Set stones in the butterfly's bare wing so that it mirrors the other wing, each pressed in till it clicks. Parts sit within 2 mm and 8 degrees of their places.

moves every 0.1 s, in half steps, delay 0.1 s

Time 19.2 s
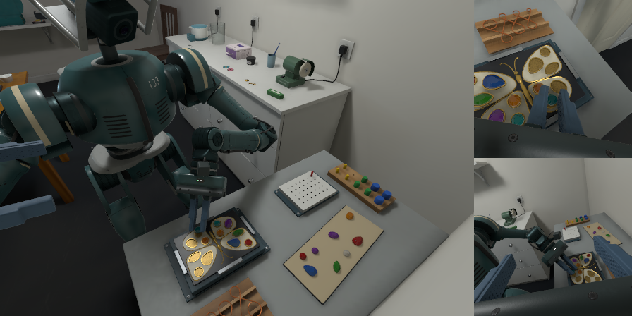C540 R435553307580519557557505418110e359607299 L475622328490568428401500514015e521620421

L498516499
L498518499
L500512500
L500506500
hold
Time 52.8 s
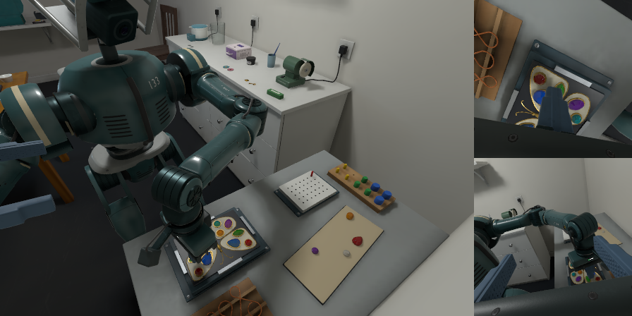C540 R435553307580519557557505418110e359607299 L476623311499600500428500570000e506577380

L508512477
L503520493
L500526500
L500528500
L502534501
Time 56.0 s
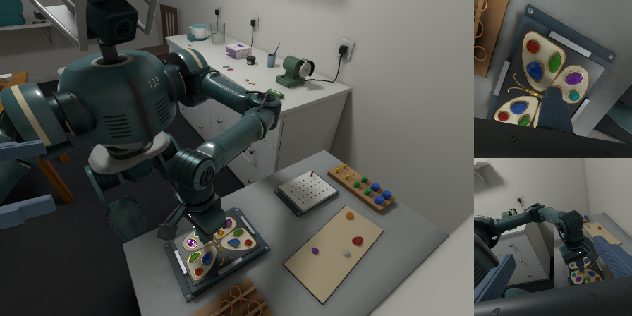C540 R435553307580519557557505418110e359607299 L479623323500600499428500569000e516578389

L499526502
L500528500
L500538500
L500538500
hold
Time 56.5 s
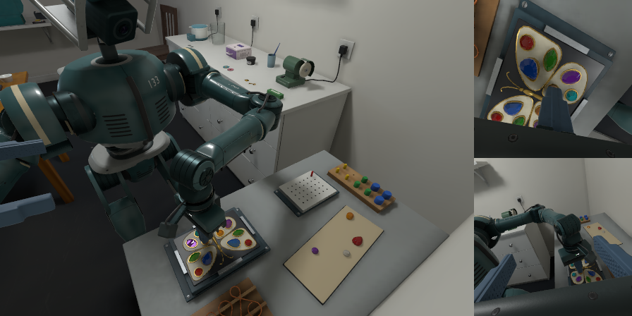C540 R434553307580519557557505418110e359607299 L479625325500600498428501569000e517579389

hold
L500524500
L499510502
L499496502
L495486506
L481484518
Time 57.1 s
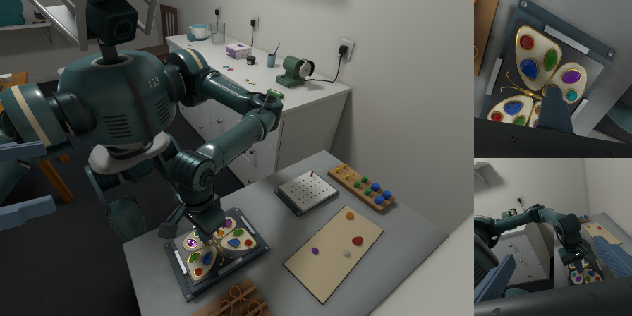C540 R435554307580519557557505418110e359607299 L479625325500600500428500569000e517579389

L472490527
L477502522
L488512512e501518503
L494520504e501518503
L497526501
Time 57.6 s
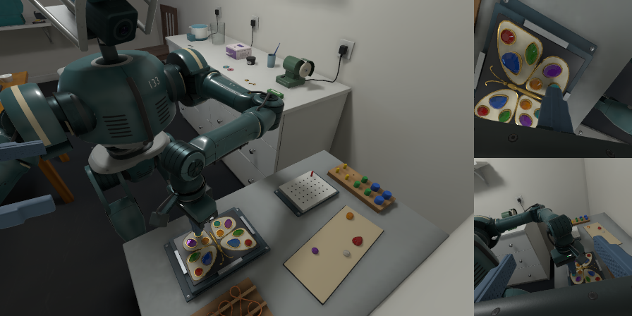C540 R435553307580519557557505418110e359607299 L474624329500600499428500569000e517579390

L498528499
L500538500
L498540499
hold
hold
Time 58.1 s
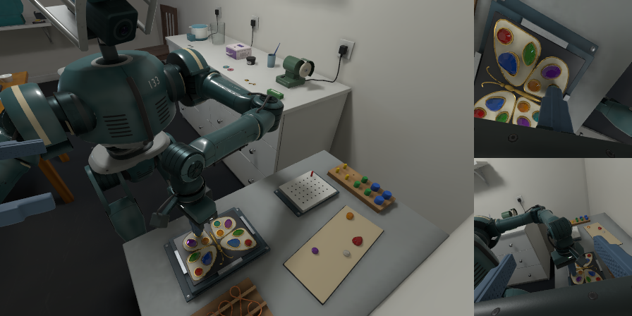C540 R434553308580519557557505418110e359607299 L474625330500600498428501569000e518580390

L500524500
L498510499
L498496499
L494486493
L489484475
L482490461
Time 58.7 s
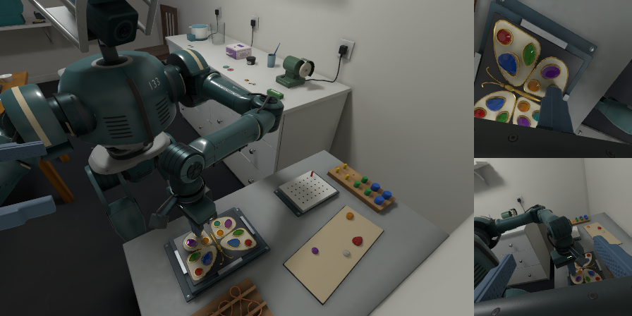C540 R435553307580519557557505418110e359607299 L474624329500600500428500569000e517579390

L485502469
L492512483
L498520495
L498526499
L500528500
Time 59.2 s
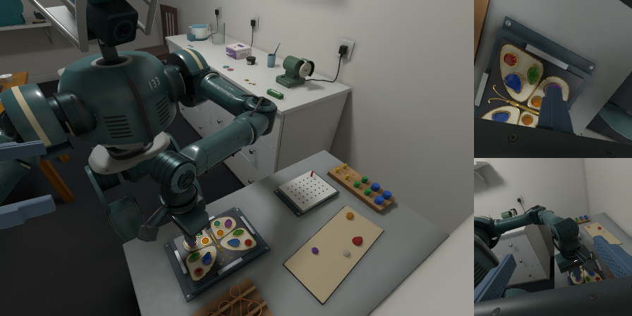C540 R435553307580519557557505418110e359607299 L471625323500600500428500569000e512579385

L500538500
L500538500
hold
hold
L500524500
L500510500
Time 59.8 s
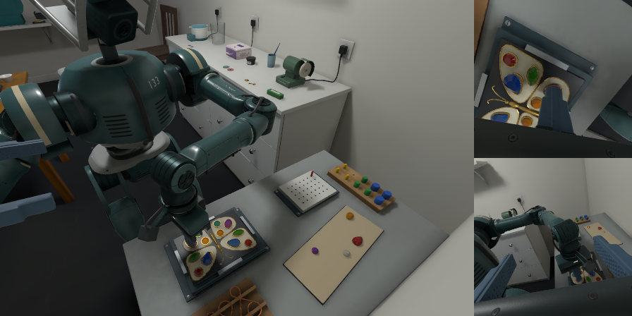C540 R434553307580519557557505418110e359607299 L471625323500600499428501569000e512579385

L500492500
L500476500499500502500
L500460500492500507500
L500460500488500512500
L502474501490500508500
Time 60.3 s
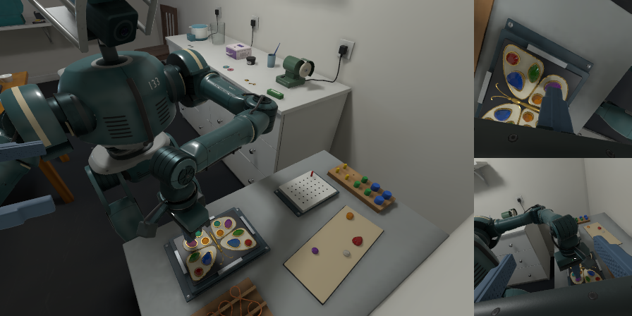C540 R435553307580519557557505418110e359607299 L471621323498600498428500569000e513578386

L500490500
hold
hold
L500490500494494508540
L499476502487486514540
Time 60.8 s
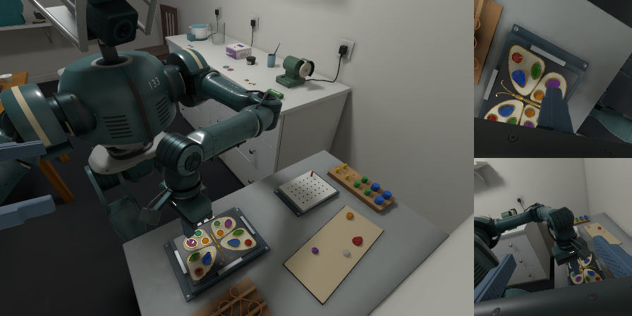C540 R435553307580519557557505418110e359607299 L471618323494600493428500569000e515577388

L501462507480480520540
L500454509475476521540
L500450513470474523540
L501450518466472522540
L500448524467472520540
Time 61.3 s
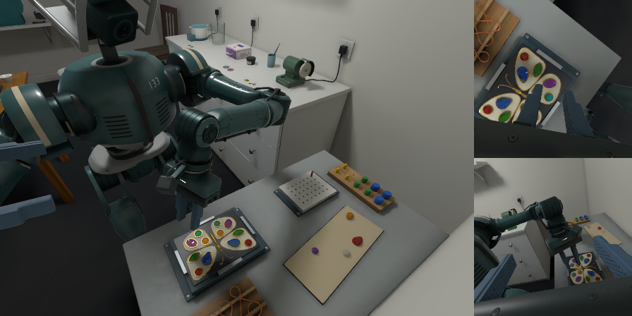C540 R435553307580519557557505418110e359607299 L471608325481594472417499555035e524579398

L500448529466474517540
L498452532469476515540
L497460530473480512540
L498476519483488508540
hold
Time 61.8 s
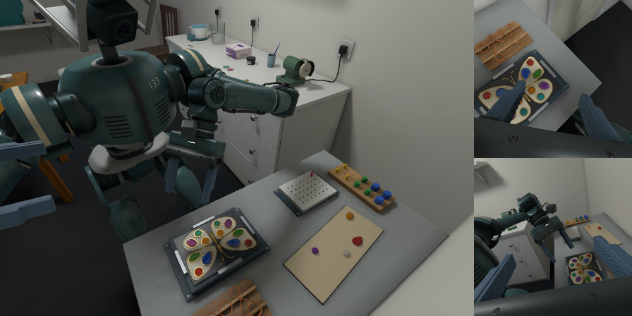C540 R435553307580519557557505418110e359607299 L471595332478579442406499535080e532581413

hold
L499502497500500500500
L500500500
L501502498500502500460
L507510485498508499460
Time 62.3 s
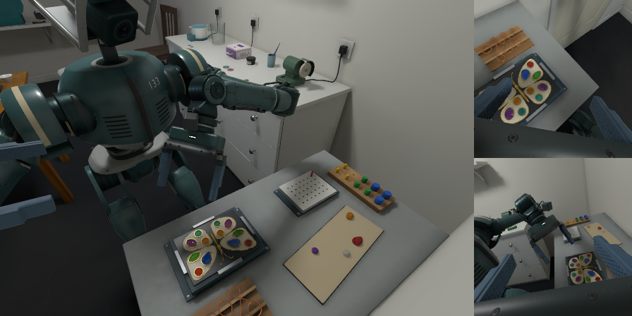C540 R435553307580519557557505418110e359607299 L471594333478576439406499533110e533582414

L513524471496514500460
L519540454495522502460
L524552443494528504460
L526560439491532505460
L526566444491532505461
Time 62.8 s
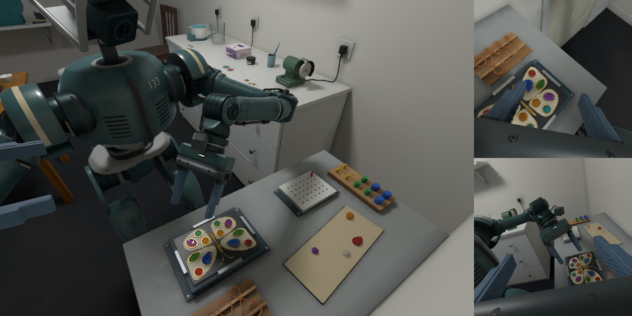C540 R435553307580519557557505418110e359607299 L475601324468574441412499547070e532588414

L522568453492530503500
L516564461492528503500
L512552475495518502500
L507538485497510501500
L502520495
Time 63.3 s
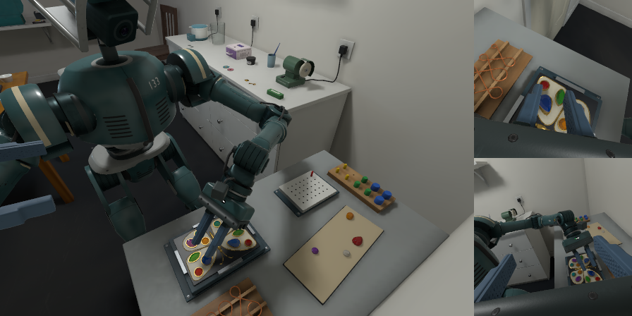C540 R435553307580519557557505418110e359607299 L480618313451569446426500567031e528599412

hold
hold
hold
L500500500500500500496
hold
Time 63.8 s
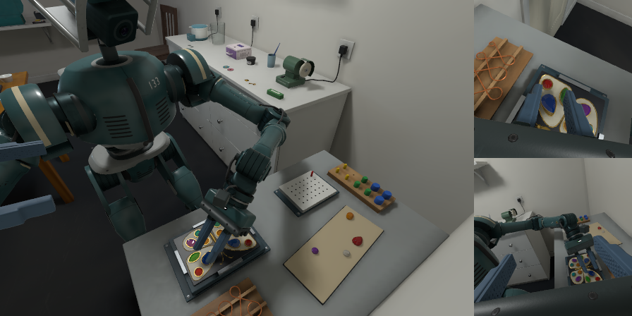C540 R435553307580519557557505418110e359607299 L480620312451569447427500568031e527600411

hold
L503506499
L503512497499502502500
L503516497
L501514498
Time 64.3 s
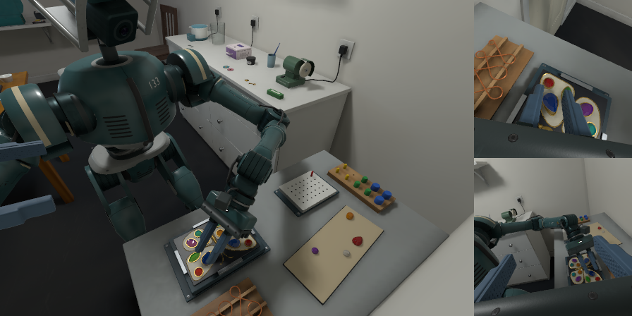C540 R435553307580519557557505418110e359607299 L481622312450568447427500569027e527601411

L500514500
L500512500
L500508500
hold
hold
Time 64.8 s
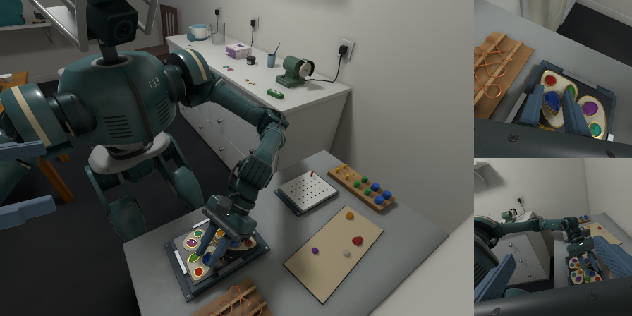C540 R435553307580519557557505418110e359607299 L481625312450568447427500569027e527603412

hold
L500500500500502500491
hold
hold
hold
hold
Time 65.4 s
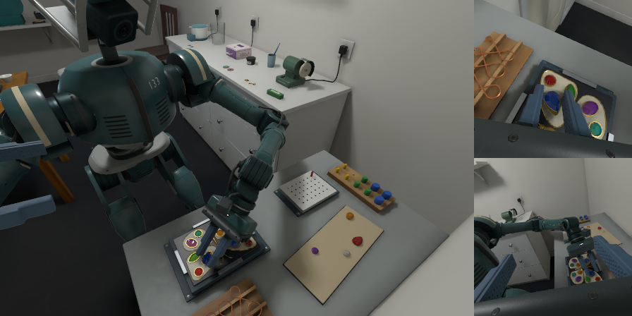C540 R435553307580519557557505418110e359607299 L481625312449568447428500569024e527603412

L500500500500498500492
L500496500
L500492500
L499490502500508500504
L498492504500522500500
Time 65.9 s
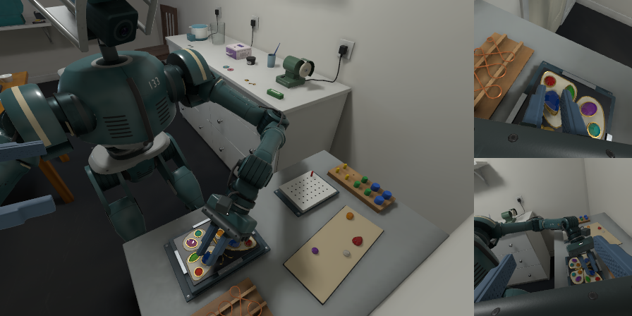C540 R435553307580519557557505418110e359607299 L481624312449568447428500569022e527602412

L498494504500530500500
L498496504500534500500
L498500504500526500500
L499500502500514500500
hold
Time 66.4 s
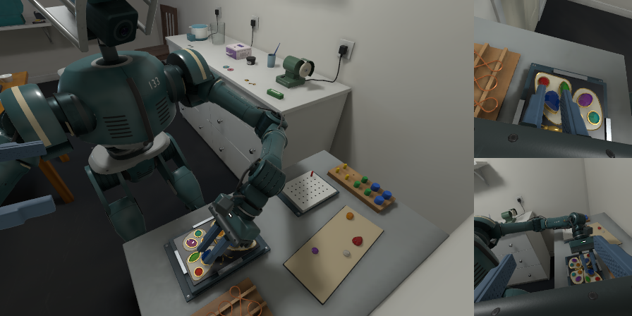C540 R435553307580519557557505418110e359607299 L480623313438568460446500584022e525601407

hold
hold
L499506497501498498500
L499512497501496498500
L500514500
L502514501
